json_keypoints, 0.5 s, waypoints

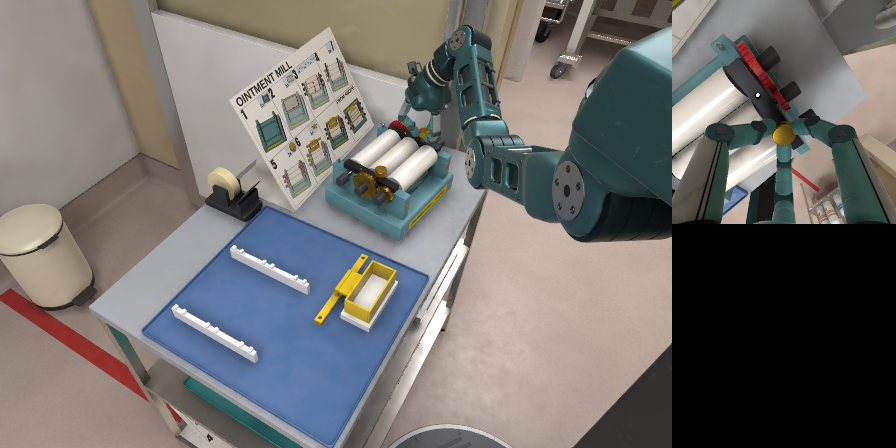R 644 -150 158, 8 -12 -99, -59 -81 5, 19, tips 0 -20 150, 16 9 150, -14 8 149. Base. Camera -151 412 825, 64 -27 -72, -39 -92 0
{"arm": {"points": [634.1, -135.4, 276.4, 655.3, -134.2, 156.6, 632.1, -166.0, 158.7], "thumb": [0.0, -19.5, 149.7], "index": [15.8, 9.1, 150.4], "middle": [-14.1, 8.2, 149.1]}, "base": [0.0, 0.0, 0.000]}

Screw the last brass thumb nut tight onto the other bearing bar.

{"arm": {"points": [633.8, -133.8, 277.9, 664.7, -146.9, 160.8, 623.7, -149.9, 157.6], "thumb": [0.0, -20.3, 149.3], "index": [16.3, 9.1, 150.9], "middle": [-14.7, 8.2, 149.5]}}
